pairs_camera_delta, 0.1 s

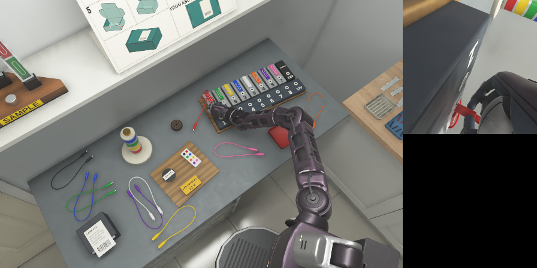R 61 -144 1386, -18 -66 73, -98 19 -7, 2, tips 12 30 90, 15 51 93, 5 37 53, -9 36 47, -19 35 43. Base. Camera 1261, -2 -42 -91

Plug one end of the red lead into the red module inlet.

position x=+0 y=-4 z=-5 rotation rx=+0.2 ry=+0.0 rz=+0.0 grip=+10 thumb thumb_x=+1 thumb_y=-9 thumb_z=+1 index index_x=-1 index_y=+7 index_z=-1 middle middle_x=+0 middle_y=-1 middle_z=+4 ring ring_x=+0 ring_y=-2 ring_z=+2 little little_x=+0 little_y=+0 little_z=+2
